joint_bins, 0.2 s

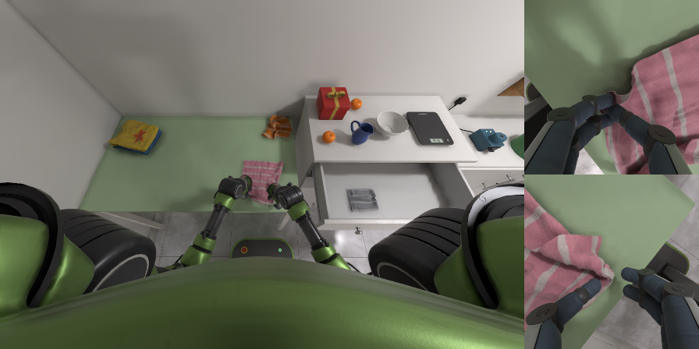R joints -28 -20 113 8 -53 167, 357 -62 831, 0 0 -100, -79 -61 0, 24, tips 0 -21 145, 12 20 147, -12 20 147. L joints -20 -16 107 10 -52 164, 402 85 817, 0 0 -100, 84 -54 0, 0, tips 0 4 145, 12 -6 147, -12 -1 146. Torso joints 699. Base. Head 0 64. Camera 93 0 1683, 43 0 -90, 0 -100 0

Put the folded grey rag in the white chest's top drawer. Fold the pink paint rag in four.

131 125 137 127 122 130 48 128 128 128 128 128 128 128 128 128 128 128 128 128 128 128 0 128 128 128 128 128 128 128 128 128 128 128 128 128 128 128
